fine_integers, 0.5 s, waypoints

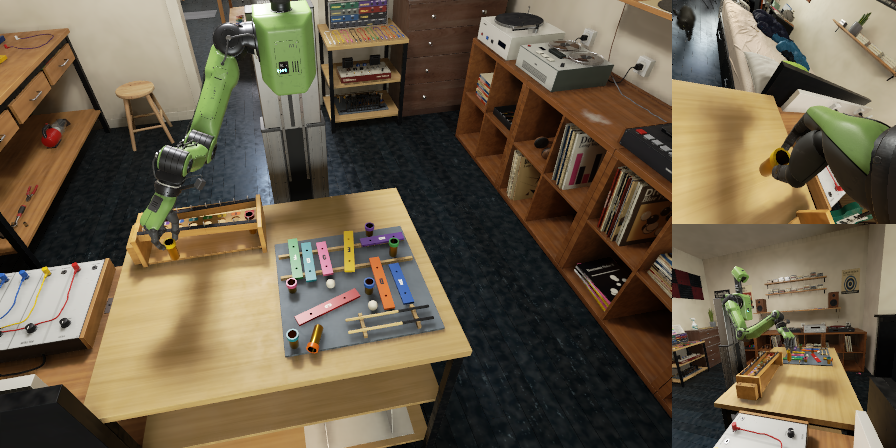R 590 -398 219, -4 -3 -100, 73 -68 -1, 14, tips 15 27 124, 15 66 125, 7 45 63, -10 43 56. Base. Camera 1441 -64 981, -73 11 -68, 18 98 -3
59049,-39778,21857,28747,12446,-737,1370,1492,2716,12398,1501,6649,12512,655,4524,6250,-998,4263,5591,0,0,0

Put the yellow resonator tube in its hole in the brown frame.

42686,-30227,22730,28426,12993,-55,0,2009,6669,10549,2288,2719,10465,655,4449,6286,-996,4266,5583,1,0,-3
